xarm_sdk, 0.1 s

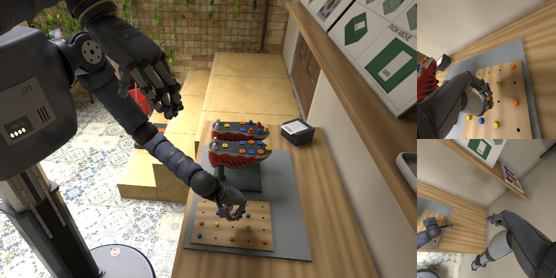R 438 54 613, 0 0 -100, 100 0 0, 96, tips 15 -12 123, 21 106 124, 4 106 125, -13 107 122, -28 104 102. L 545 272 72, 0 -1 -100, -64 -77 0, 8, tips 15 -34 124, 23 -58 126, 6 -57 125, -10 -40 59, -21 -40 53. Base. Camera 718 -269 843, -35 71 -61, 89 45 0
right.set_servo_cartesian([438.2, 54.4, 612.9, -180.0, 0.0, 90.0])
right.set_gripper_position(850)
right.move_thumb(14.9, -12.0, 123.1)
right.move_index(21.1, 105.6, 124.2)
right.move_middle(3.9, 106.3, 125.3)
right.move_ring(-12.6, 106.7, 121.6)
right.move_little(-28.2, 104.4, 102.2)
left.set_servo_cartesian([544.7, 271.7, 71.6, 179.9, -0.5, -39.5])
left.set_gripper_position(71)
left.move_thumb(15.2, -34.3, 124.4)
left.move_index(23.3, -57.6, 125.6)
left.move_middle(5.6, -57.0, 125.0)
left.move_ring(-9.6, -40.5, 59.1)
left.move_little(-21.2, -39.7, 53.3)
base.move(0.0, 0.0, 0.0)

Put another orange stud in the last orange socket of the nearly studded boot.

right.set_servo_cartesian([438.0, 54.6, 612.9, -180.0, 0.0, 90.0])
left.set_servo_cartesian([538.8, 291.4, 113.0, 179.9, -0.5, -36.0])
left.set_gripper_position(0)
left.move_thumb(16.2, -40.6, 122.8)
left.move_index(22.7, -54.3, 124.5)
left.move_middle(6.0, -54.7, 123.9)
left.move_ring(-10.1, -41.3, 58.2)
left.move_little(-20.9, -40.4, 52.3)
base.move(-0.1, 0.1, 0.0)
